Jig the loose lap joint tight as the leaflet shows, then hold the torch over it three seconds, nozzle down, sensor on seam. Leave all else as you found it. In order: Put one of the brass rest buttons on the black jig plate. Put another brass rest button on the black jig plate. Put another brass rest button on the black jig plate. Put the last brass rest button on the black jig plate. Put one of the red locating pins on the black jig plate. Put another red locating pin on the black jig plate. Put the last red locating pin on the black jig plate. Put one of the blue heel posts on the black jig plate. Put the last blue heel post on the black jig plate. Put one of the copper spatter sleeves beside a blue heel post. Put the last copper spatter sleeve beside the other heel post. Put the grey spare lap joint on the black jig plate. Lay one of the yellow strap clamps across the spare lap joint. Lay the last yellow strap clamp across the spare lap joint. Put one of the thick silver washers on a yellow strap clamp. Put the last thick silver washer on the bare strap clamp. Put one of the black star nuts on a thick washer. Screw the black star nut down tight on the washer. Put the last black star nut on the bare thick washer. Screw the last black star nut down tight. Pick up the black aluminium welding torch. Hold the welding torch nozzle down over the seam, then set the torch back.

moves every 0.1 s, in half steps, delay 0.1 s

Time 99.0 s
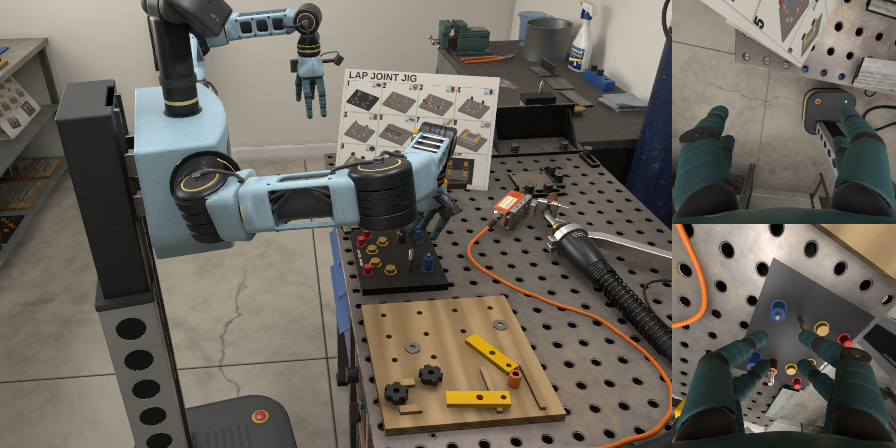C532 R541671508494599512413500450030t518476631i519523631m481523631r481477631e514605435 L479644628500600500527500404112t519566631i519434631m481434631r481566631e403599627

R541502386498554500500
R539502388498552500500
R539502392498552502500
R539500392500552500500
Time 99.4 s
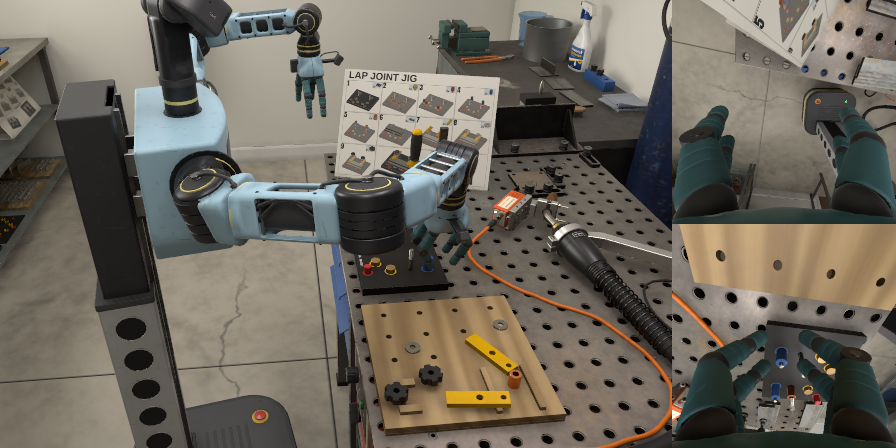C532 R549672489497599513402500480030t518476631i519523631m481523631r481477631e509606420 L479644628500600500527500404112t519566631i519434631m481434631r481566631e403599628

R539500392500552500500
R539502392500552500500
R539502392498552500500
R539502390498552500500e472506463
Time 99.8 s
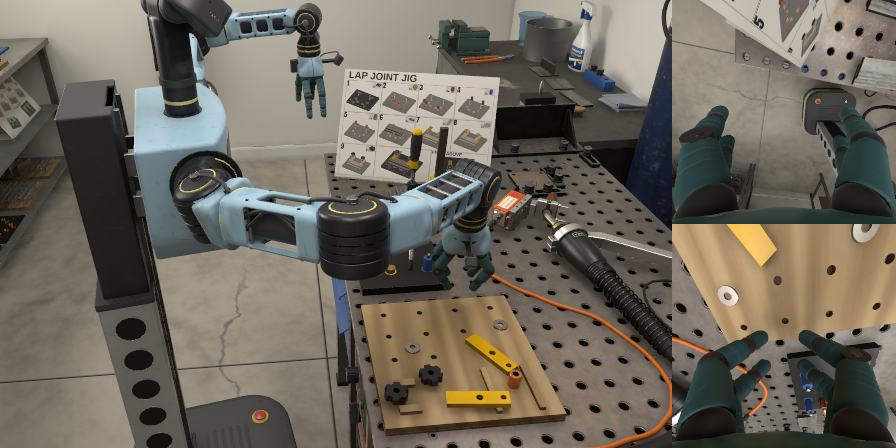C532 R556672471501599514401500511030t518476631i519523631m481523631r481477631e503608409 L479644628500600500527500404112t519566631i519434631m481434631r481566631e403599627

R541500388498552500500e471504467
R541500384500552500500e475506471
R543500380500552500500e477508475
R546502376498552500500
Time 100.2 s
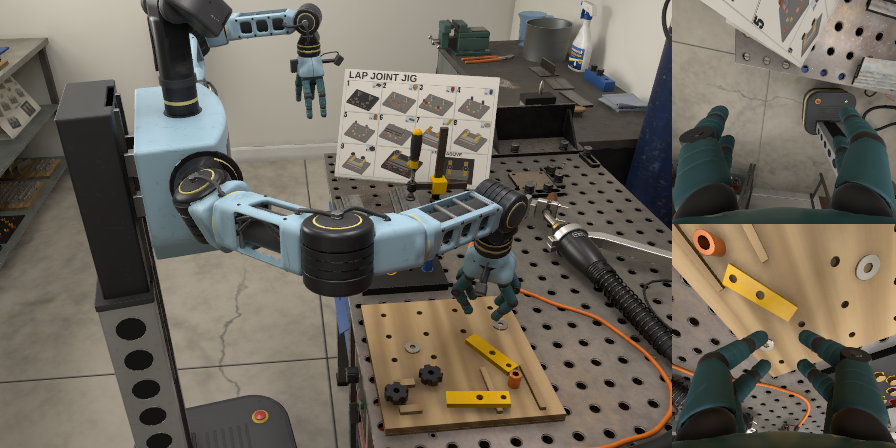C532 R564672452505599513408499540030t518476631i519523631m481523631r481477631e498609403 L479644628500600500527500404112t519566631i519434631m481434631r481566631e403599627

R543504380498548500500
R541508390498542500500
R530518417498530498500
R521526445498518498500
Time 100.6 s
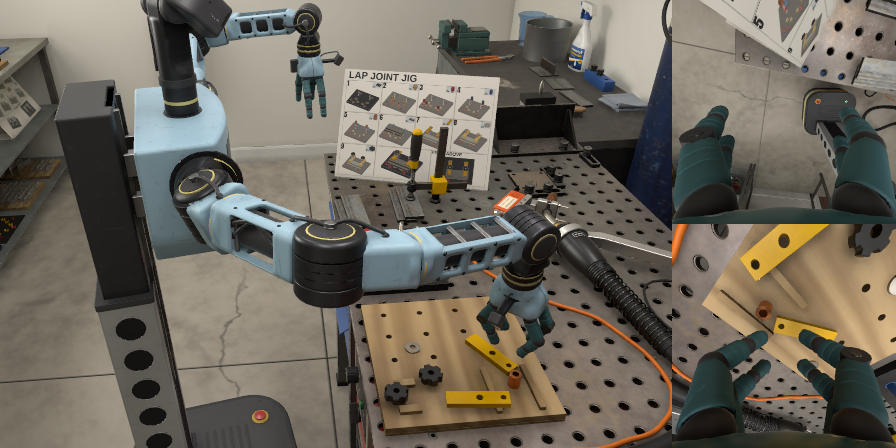C532 R571673432508599511423499564030t518476631i519523631m481523631r481477631e495611400 L479644628500600500527500404112t519566631i519434631m481434631r481566631e403599627

R509520472498510498500
R503512488
hold
hold
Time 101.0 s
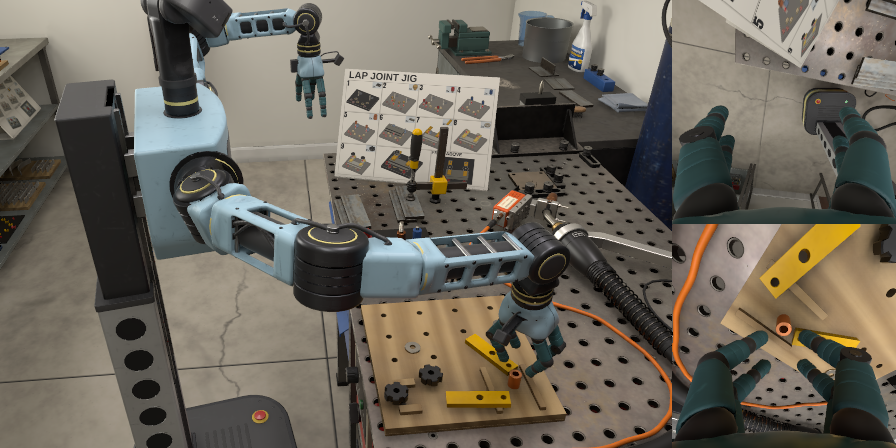C532 R573677426509599510427500568030t518476631i519523631m481523631r481477631e495612400 L479644628500600500527500404112t519566631i519434631m481434631r481566631e403599627

R498498500
hold
hold
hold
R498498502
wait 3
R500518502
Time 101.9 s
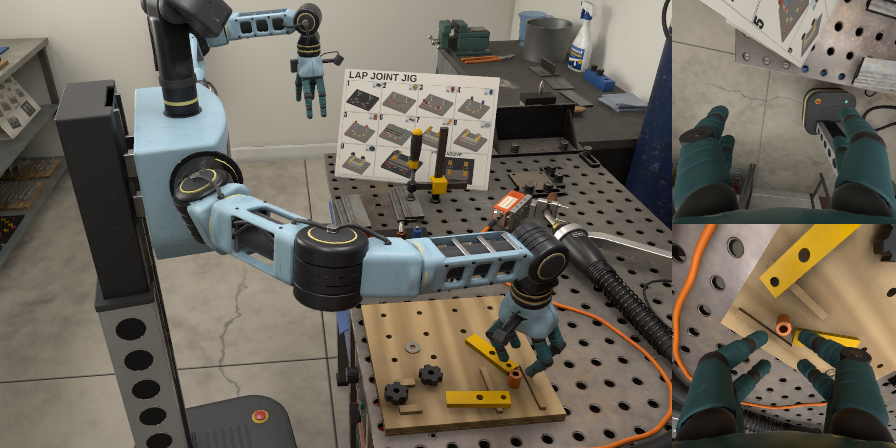C532 R573677427509599510427500568030t518476631i519523631m481523631r481477631e495612400 L479644628500600500527500404112t519566631i519434631m481434631r481566631e403599627

R500536504500498500500
R500542504
R500536502t500505500i500496500m500496500r500505500
R498520500t500510500r500509500
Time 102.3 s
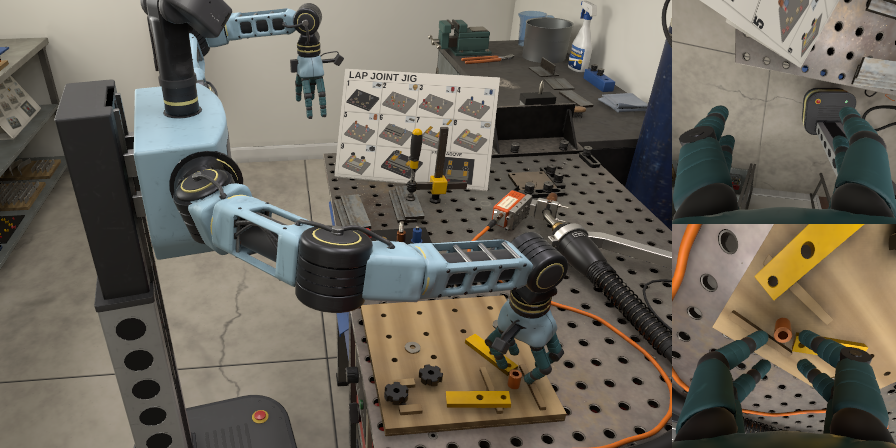C532 R574682427509599510427500568030t518476631i519523631m481523631r481477631e496613401 L479644628500600500527500404112t519566631i519434631m481434631r481566631e403599627

Rt500507500i500496500m500496500r500504500
Rt500504500i500496500m500496500r500504500
R498500500t500502500i500496500m500496500r500503500
Rt500500501i500499500m500496500
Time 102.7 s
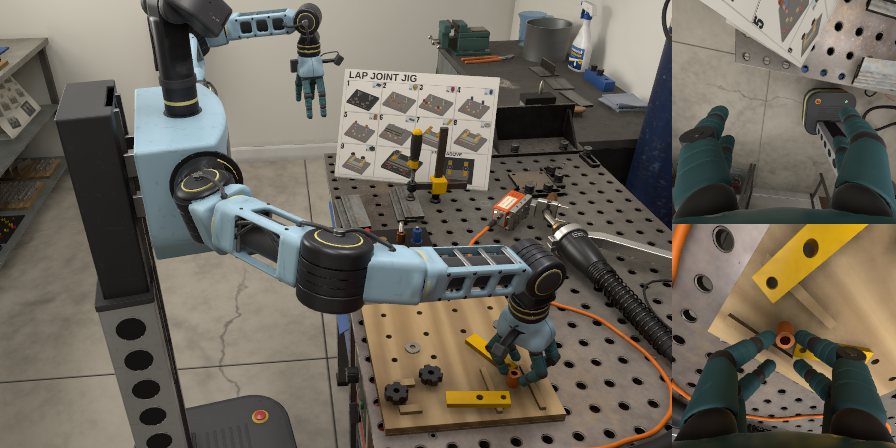C532 R574684427509599510426500568018t518484631i519519631m481518631r481483631e497614401 L479644628500600500527500404112t519566631i519434631m481434631r481566631e403599627

Rt500502499i500497499m500497499r500503499
Rt500506498i500491497m500493497r500507497
Rt500510496i500486495m500488495r500512495
Ri500486495
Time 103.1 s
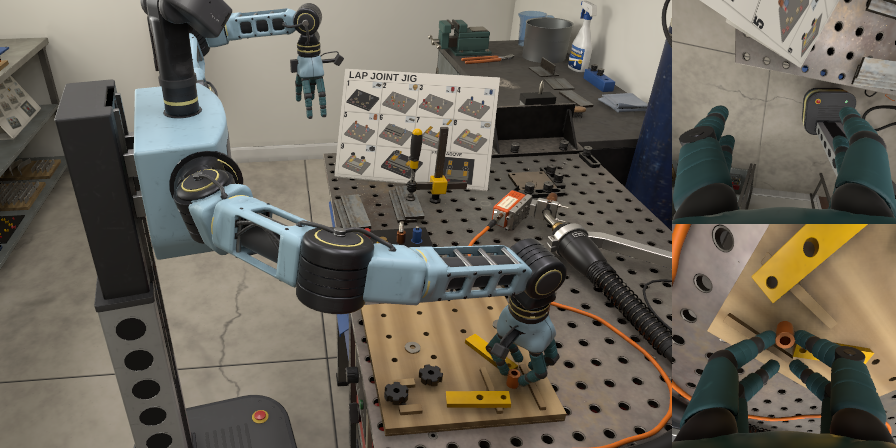C532 R574684427509599510427500568016t518485631i519517631m481512629r481489629e497614401 L479644628500600500527500404112t519566631i519434631m481434631r481566631e403599627

R498496500t500510496i500485494m500492497r500508497
R496480500
R494462506500496500500t500509497
R485446525500484500500
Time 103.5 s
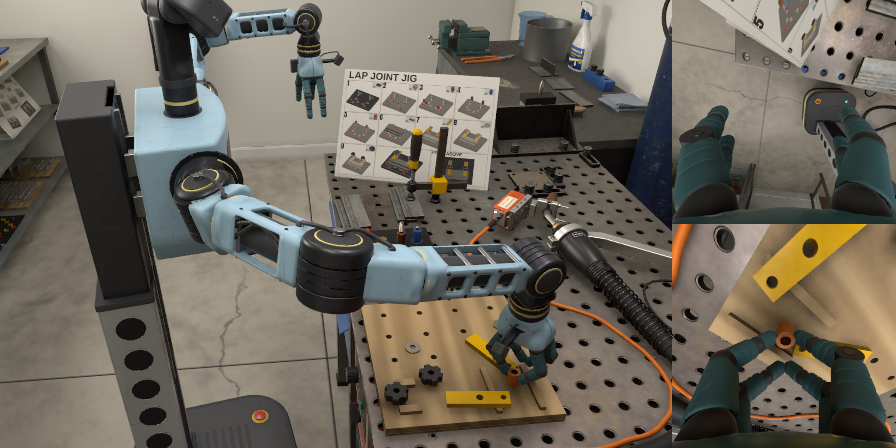C532 R574683427509599510426500568015t518486630i519517631m481507627r481494627e497614401 L480644628500600500527500404112t519566631i519434631m481434631r481566631e403599627

R474438549500470500500
R458446578500456500500e500476502
R447458600500444500500
R441472611500436502500
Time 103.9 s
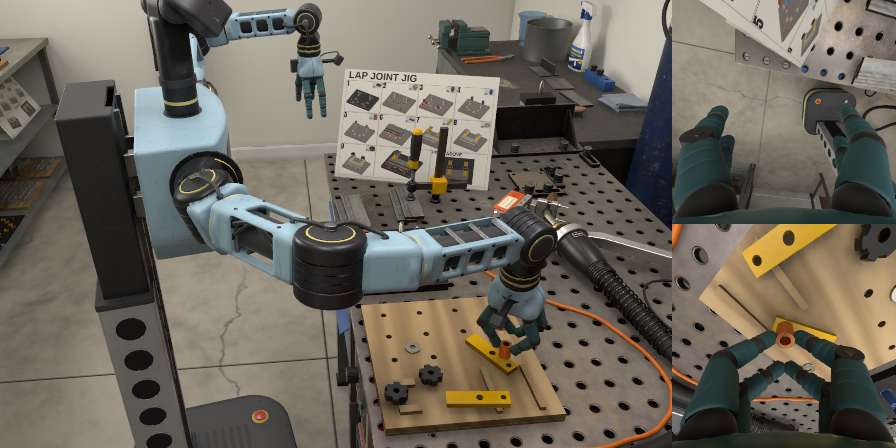C532 R569673437507599511415500553015t518486631i519517631m481507627r481494627e495611400 L479644628500600500527500404112t519566631i519434631m481434631r481566631e403599627

R441480613500434502500
R441486611500432502500
R443488608502432502500
R443488606502432500500
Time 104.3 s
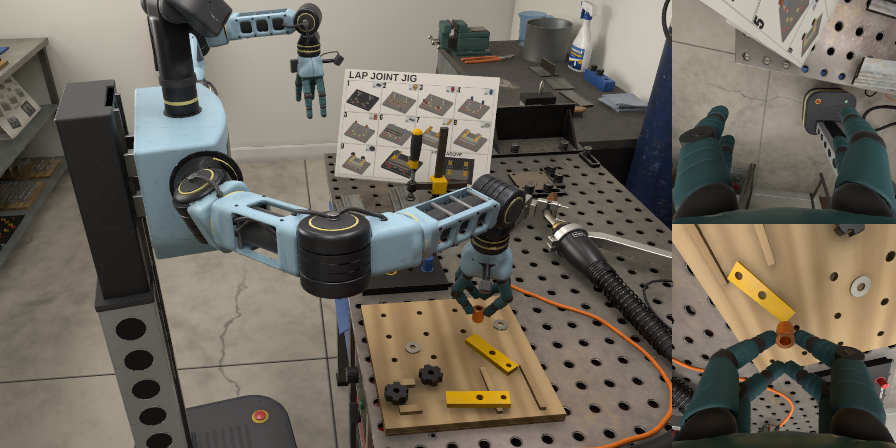C532 R559670456503599512401500517015t518486631i519517631m481507627r481494627e497609402 L479644628500600500527500404112t519566631i519434631m481434631r481566631e403599627

R445488606502432500500
R445488606500432500500e532484543
R443488606500434502500e536478554
R443488608502434502500
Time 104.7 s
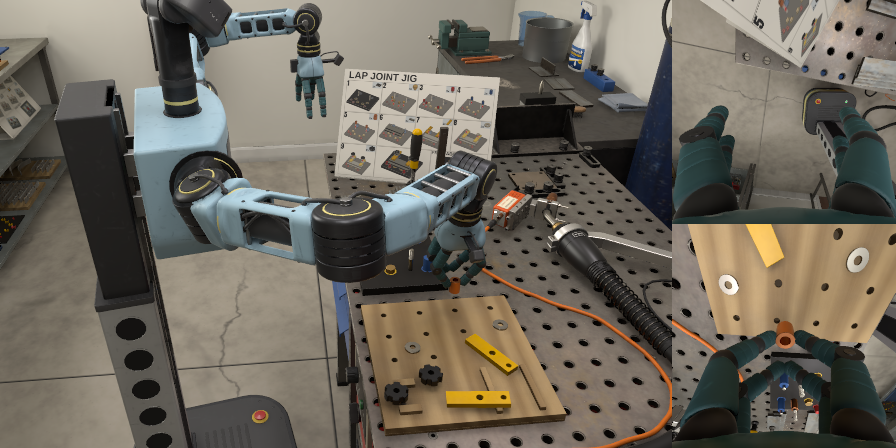C532 R550668474498599512403501477015t518486631i519517631m481507627r481494627e501607408 L479644628500600500527500404112t519566631i519434631m481434631r481566631e403599627

R441486609502434502500
R441486613502434500500
R439486615502436500500
R443492606502444500500
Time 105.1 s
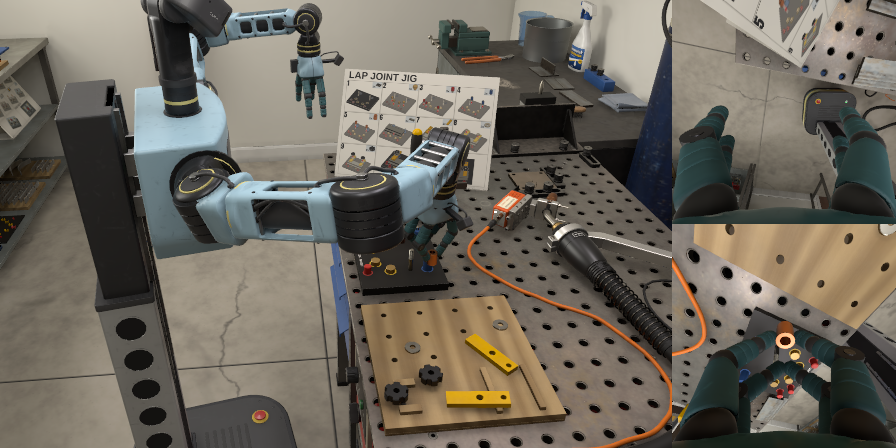C532 R540666493493599510419500442015t518486631i519517631m481507627r481494627e508603418 L479644628500600500527500404112t519566631i519434631m481434631r481566631e403599627

R452500590502456500500
R467516561502472500500
R480526533502484500500
R489522514
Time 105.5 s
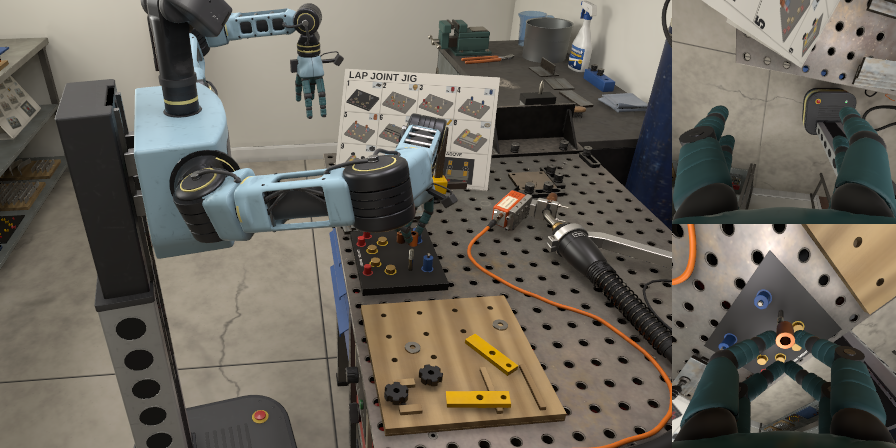C532 R533667507490599508435500424015t518486631i519517631m481507627r481494627e512603430 L479644628500600500527500404112t519566631i519434631m481434631r481566631e403599627

hold
hold
R498500498
hold
hold
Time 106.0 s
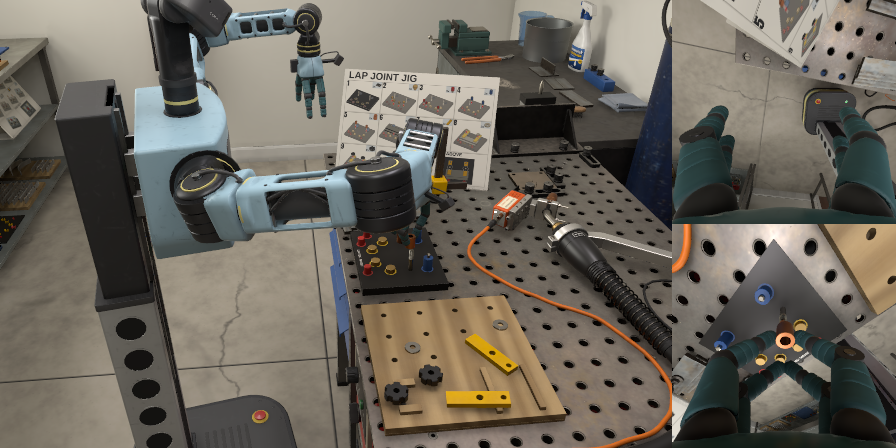C532 R532669509490599508437500422015t518486631i519517631m481507627r481494627e513604432 L479644628500600500527500404112t519566631i519434631m481434631r481566631e403599627

hold
hold
R500500496
R500500494
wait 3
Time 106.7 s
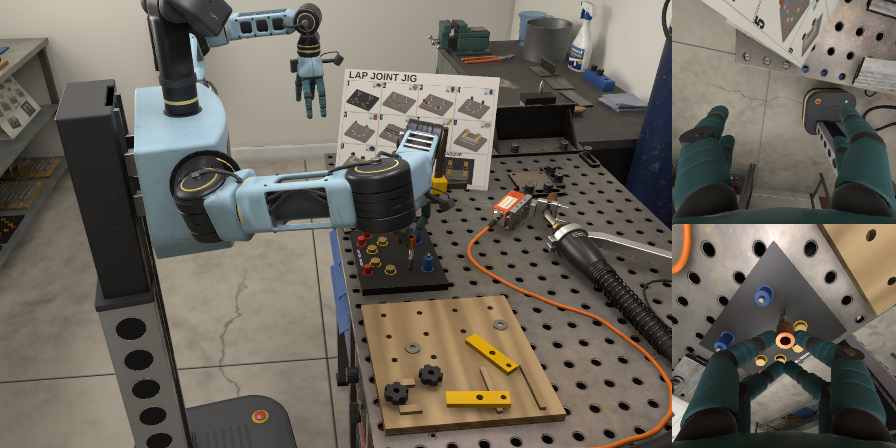C532 R532669508490599508437500423015t518486631i519517631m481507627r481494627e513604431 L479644628500600500527500404112t519566631i519434631m481434631r481566631e403599627

R498498498
hold
R500500500
R502502500
R504506502
R502512500
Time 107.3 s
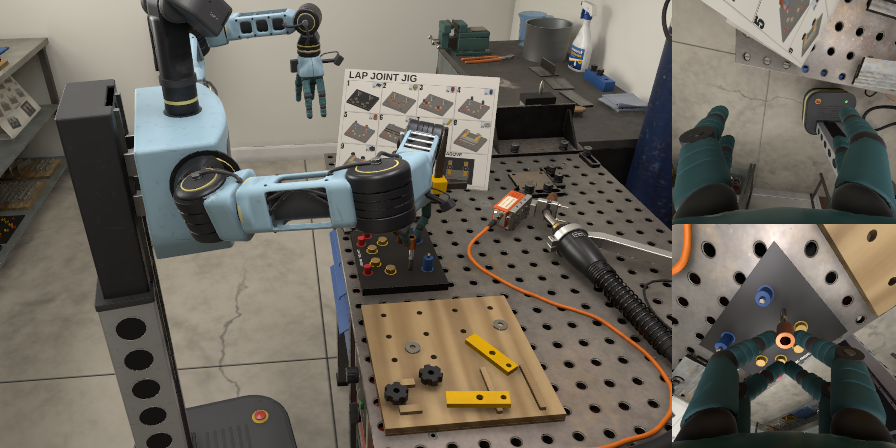C532 R533670508490599508437500423015t518486631i519517631m481507627r481494627e513604432 L479644628500600500527500404112t519566631i519434631m481434631r481566631e403599627

R500516498
R498520498
R498524498
R498530498
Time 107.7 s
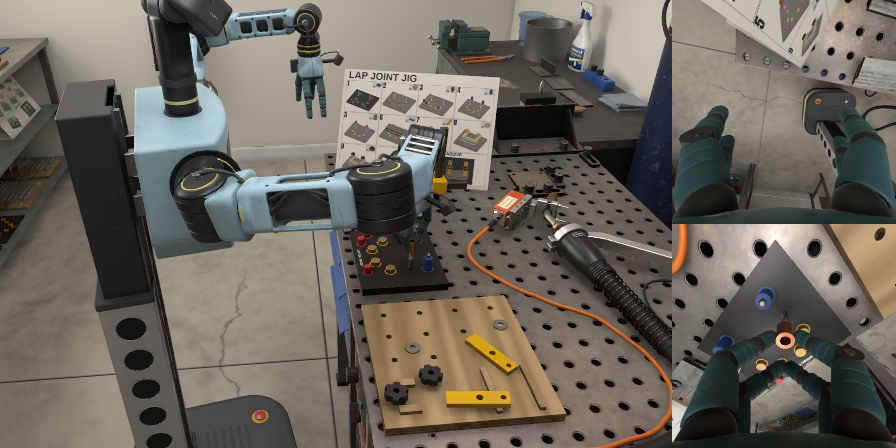C532 R533673509490599508437500423015t518486631i519517631m481507627r481494627e513606432 L479644628500600500527500404112t519566631i519434631m481434631r481566631e403599627

R500536498e504508508
R498540496
R498538496
R498534496
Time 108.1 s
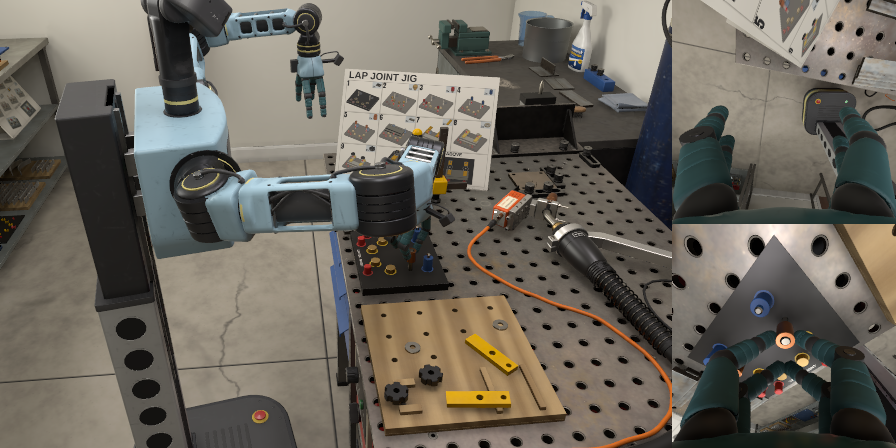C532 R533679509490599508437500423015t518486631i519517631m481507627r481494627e514607433 L479644628500600500527500404112t519566631i519434631m481434631r481566631e403599627

R498526498
R498520498
R498514498
hold
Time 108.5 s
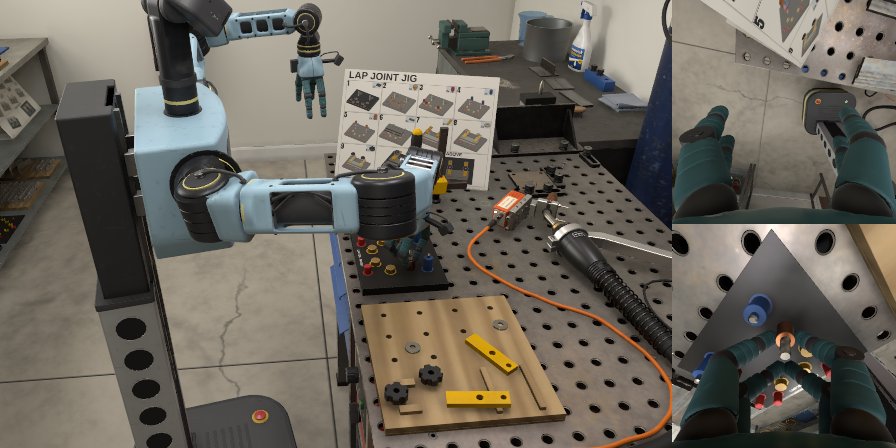C532 R533684509490599508437500423015t518486631i519517631m481507627r481494627e514609434 L479644628500600500527500404112t519566631i519434631m481434631r481566631e403599628

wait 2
Rt500505498i500492498m500498499r500502499
Rt500501500i500501500m500499500r500499500
Rt500498500i500502500m500502500r500498500
Rt500496500i500504500m500504500r500496500
Rt500492500i500507500m500510501r500490501
Rt500493500i500507500m500512502r500488502
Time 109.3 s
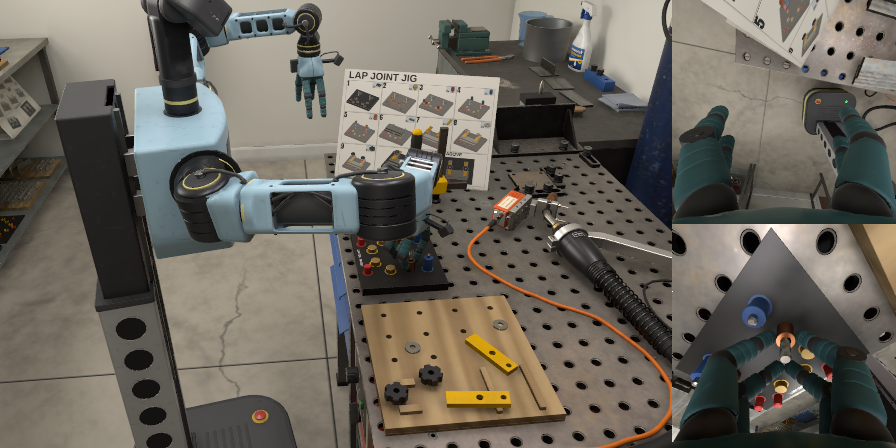C532 R533684509490599508437500423020t518484631i519520631m481509628r481492628e514610434 L479644628500600500527500404112t519566631i519434631m481434631r481566631e403599627

Ri500502500m500511503r500489503
Rr500492502
R498486498m500505501
R500462498m500503501
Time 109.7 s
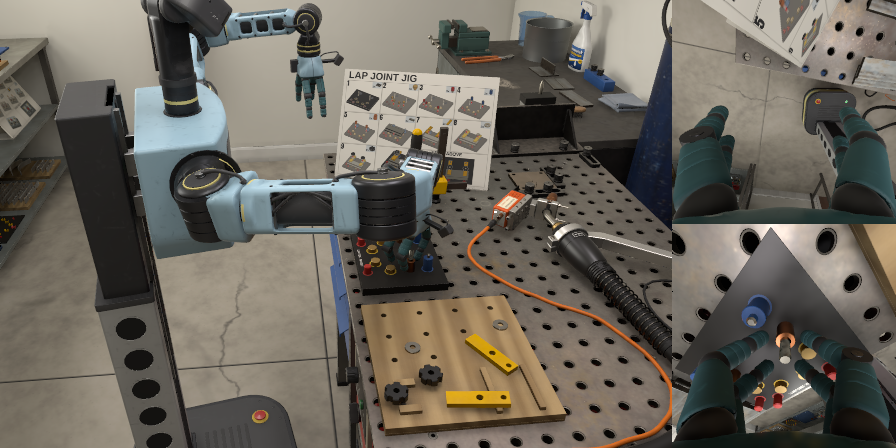C532 R533684509490599508437500423031t518477631i519524631m481521630r481480630e514610434 L479644628500600500527500404112t519566631i519434631m481434631r481566631e403599627

R498442500
R496436502
R489444518500504500500
R478460539498512498500
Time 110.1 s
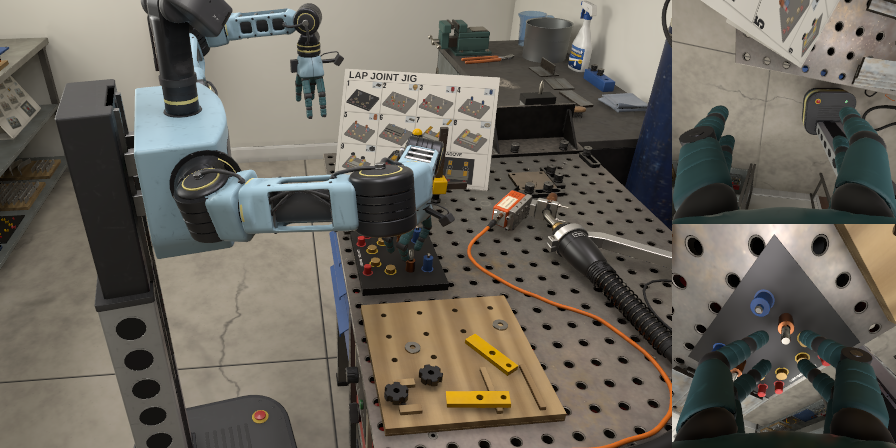C532 R533677509490599509437501423031t518477631i519524631m481523631r481477631e514607433 L479644628500600500527500404112t519566631i519434631m481434631r481566631e403599628

R467474567498522496500t500487500i500512500m500512500r500487500
R454488592498530494500t500476500i500524500m500524500r500475500
R447496608498538492500t500478500e504478594
R443500614498542492500r500485500
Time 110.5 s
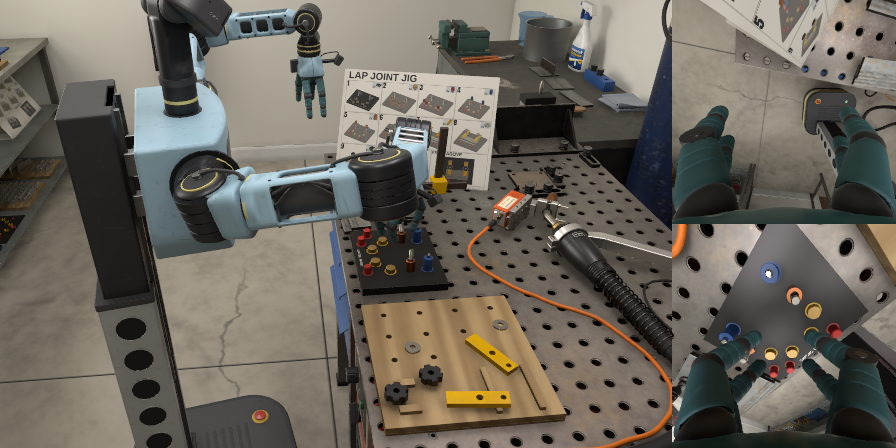C532 R528671519493599508429501430053t518465631i519534631m481533632r481467631e515603441 L479644628500600500527500404112t519566631i519434631m481434631r481566631e403599627

R441502615498546490500
R441502613496546490500
R443502614496546490500
R443502616496546492500m500501500
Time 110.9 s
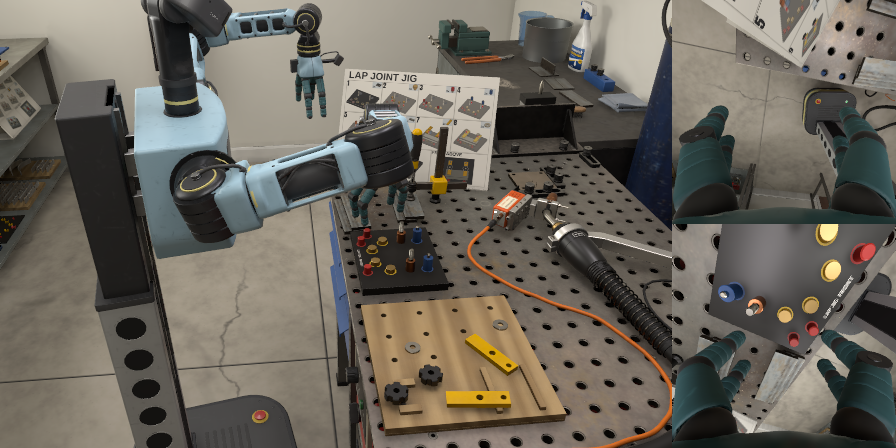C532 R519672539501600507413504450079t518452631i519547631m481547631r481452631e513600460 L479644628500600500527500404112t519566631i519434631m481434631r481566631e403599627

R443504616498544492500
R445506608498538492500
R454514588498530494500
R467524561500520496500
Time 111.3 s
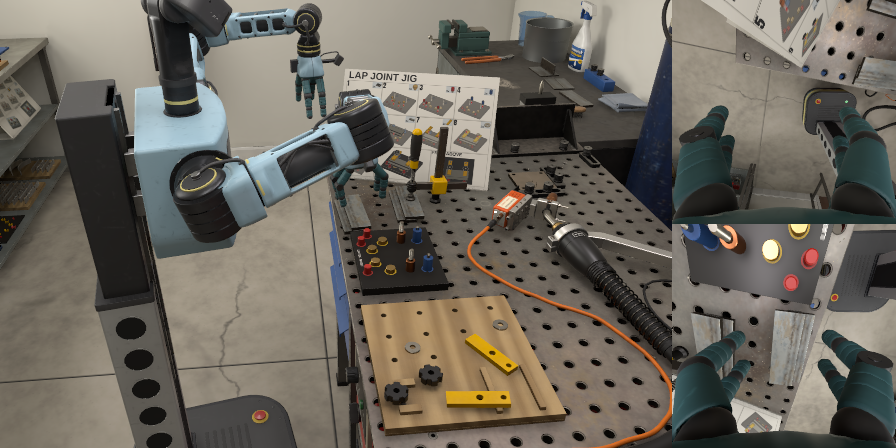C532 R510672558506600502404507474079t518452631i519547631m481548631r481452631e506601482 L479644628500600500527500404112t519566631i519434631m481434631r481566631e403599627

R480526535500512498500
hold
hold
hold
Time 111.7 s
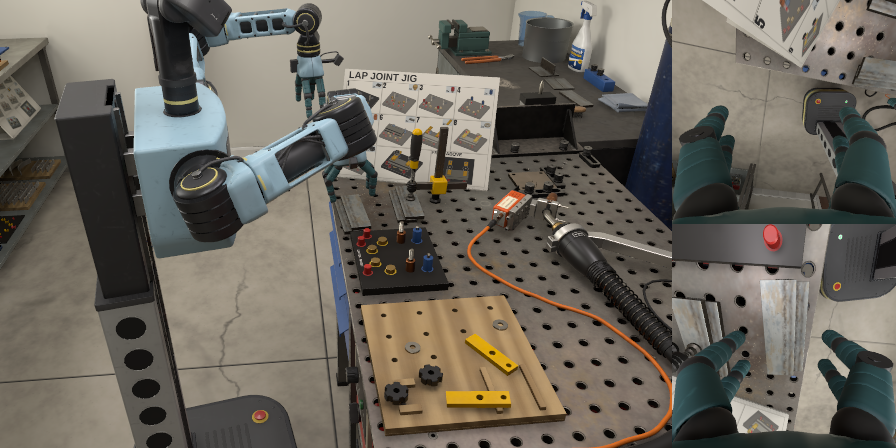C532 R505676567508600501402508483079t518452631i519547631m481548631r481452631e501604491 L479644628500600500527500404112t519566631i519434631m481434631r481566631e403598627

hold
R500516500
R500534502502500498500
R500550502
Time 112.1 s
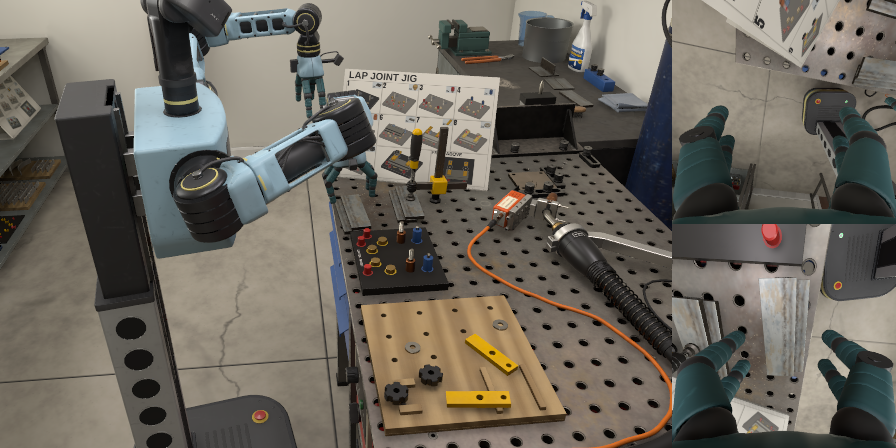C532 R505678567508600501402508483079t518452631i519547631m481548631r481452631e501605491 L479644628500600500527500404112t519566631i519434631m481434631r481566631e403599627

R500554502
R500552498
R500546498
R498536498
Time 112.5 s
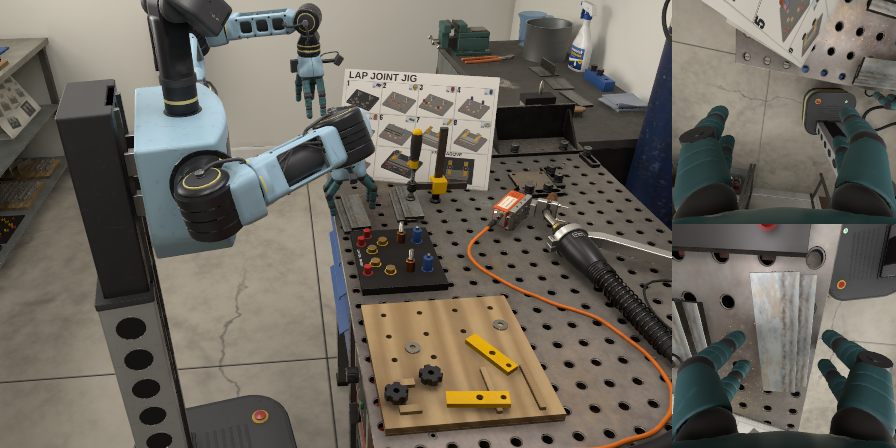C532 R506687568509600501402509483079t518452631i519547631m481548631r481452631e500610493 L479644628500600500527500404112t519566631i519434631m481434631r481566631e403599627

R498524498
R498512498
hold
hold
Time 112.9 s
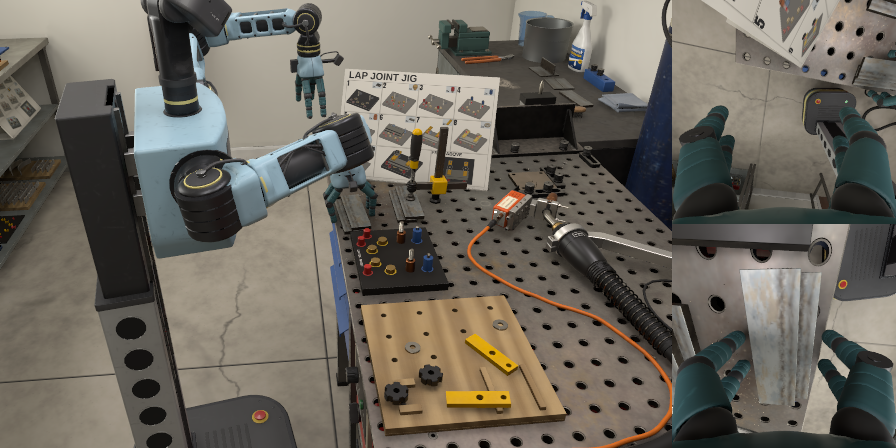C532 R506691568509600502402509483079t518452631i519547631m481548631r481452631e500612494 L479644628500600500527500404112t519566631i519434631m481434631r481566631e403599627

Rt500506500i500494500m500495500r500506500
Rt500513500i500488500m500489500r500512500
Ri500488500m500489500r500512500
Rt500503500i500494500m500495500r500505500
Rt500512499i500478498m500482498r500518498
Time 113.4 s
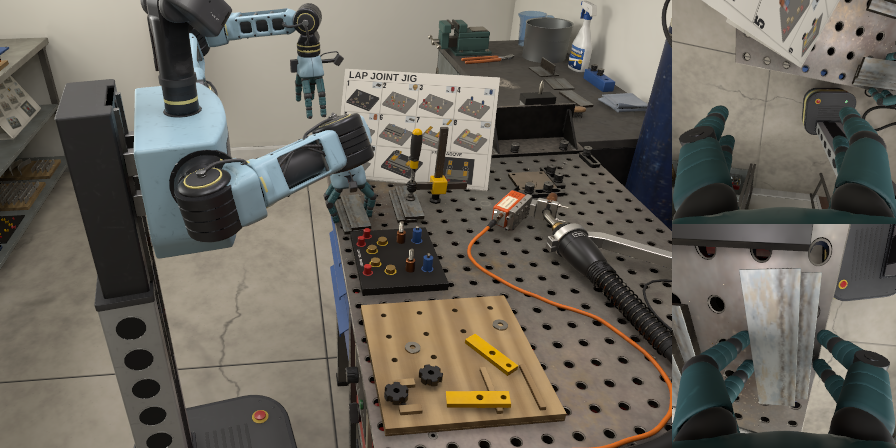C532 R506691568509600502402509483065t518460631i519542631m481540631r481460631e500612494 L479644628500600500527500404112t519566631i519434631m481434631r481566631e403599627

Rt500523495i500460490m500464491r500535491
Rt500530492i500451483m500454484r500544485
R502484496
R504468494t500525494i500454484m500456485r500540487
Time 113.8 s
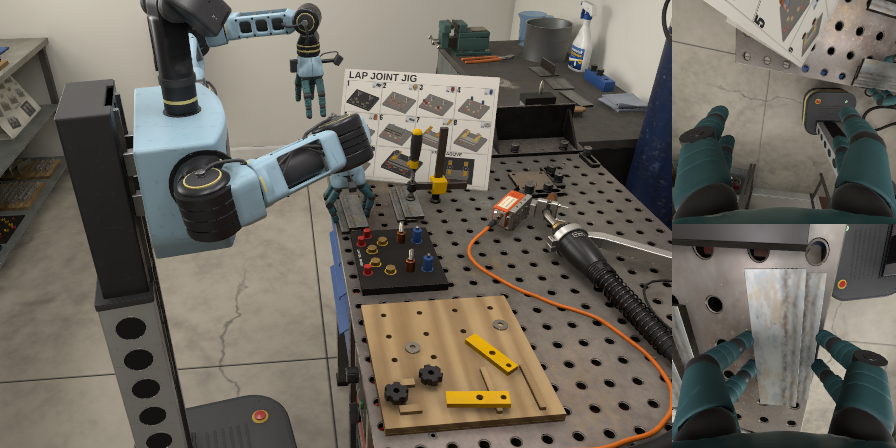C532 R505691568508600502402508484059t519464630i519540631m481539631r481464631e500613494 L479644628500600500527500404112t519566631i519434631m481434631r481566631e403599627

R507444482t500523494i500457486m500459487r500537488
R508426466t500522495i500460488m500461489r500535489
R513416439500502500500t500521496i500461489m500462490r500534490
R522426413500504500500m500462489
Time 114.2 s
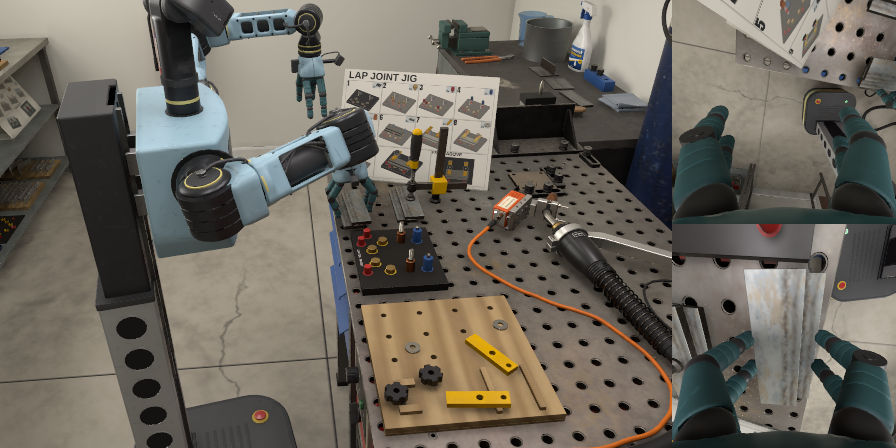C532 R507685566509600502402509484059t519464630i519540631m481539631r481464631e502608490 L480644628500600500527500404112t519566631i519434631m481434631r481566631e403599627

R531444393500506500500t500520496r500533491
R537462382e537460398
R538474378500506500500e529464395
R538480378e523472393
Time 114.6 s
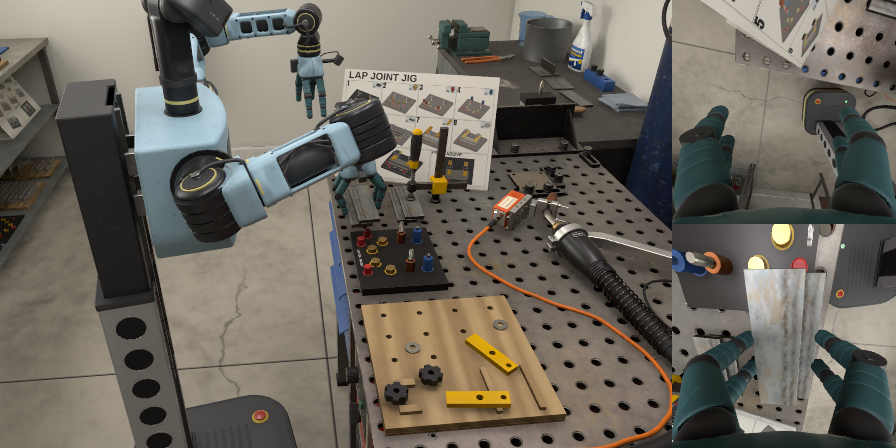C532 R512676550509600502401510486059t519464630i519540631m481539631r481464631e509599475 L480644628500600500527500404112t519566631i519434631m481434631r481566631e403599627

R536484377498506502500e515478393
R536488379e509486394
R531496393498504502500e504494408
R526506413e503504428
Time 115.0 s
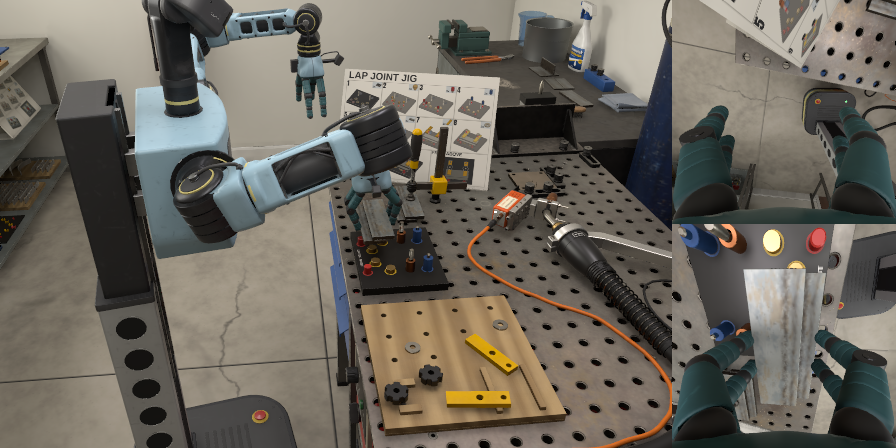C532 R519674529509600502401509489059t519464630i519540631m481539631r481464631e512595456 L480644628500600500527500404112t519566631i519434631m481434631r481566631e403599627

R515520443e502506458
R508528466
R503522486500502500500
R498508494
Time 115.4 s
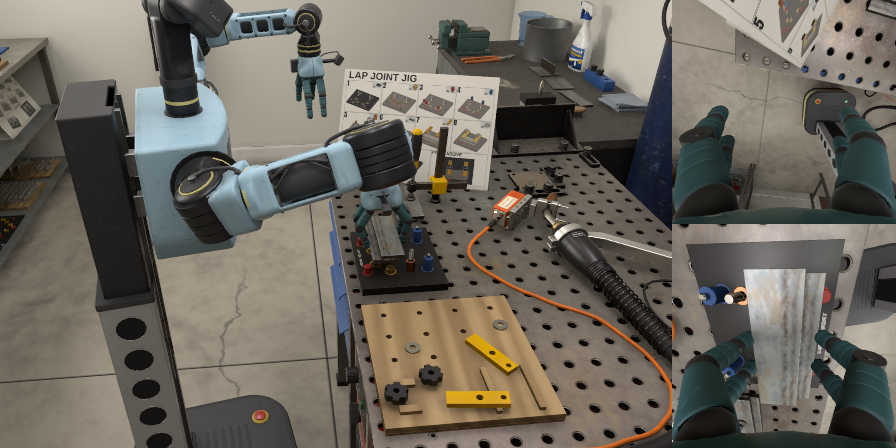C532 R522678518509600502401509490059t519464630i519539631m481539631r481464631e513596446 L480644628500600500527500404112t519566631i519434631m481434631r481566631e403599628

hold
hold
hold
hold
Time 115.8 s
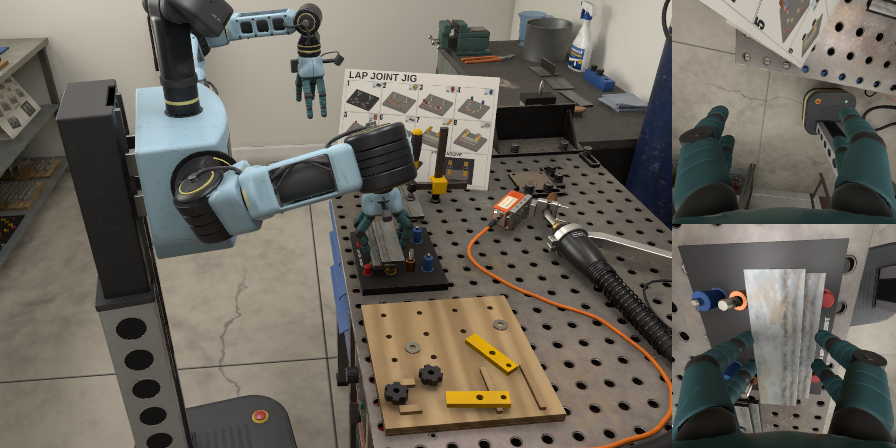C532 R523680518508600501401509490059t519464630i519539631m481539631r481464631e513597446 L480644628500600500527500404112t519566631i519434631m481434631r481566631e403599627

R500494500498498502500
R502498500498498504500
R502502500498498504500
R500506498
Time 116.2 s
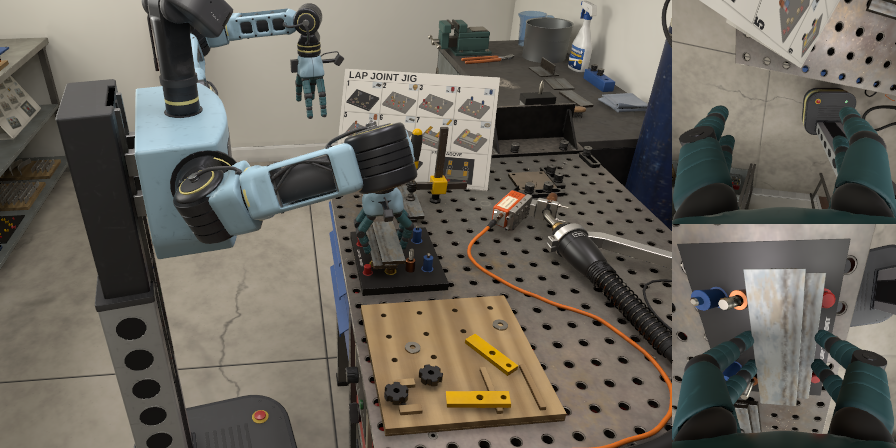C532 R523681518507600501401507490059t519464630i519539631m481539631r481464631e513597446 L480644628500600500527500404112t519566631i519434631m481434631r481566631e403599627

R498510496
R496510498
R496506500
R494498502
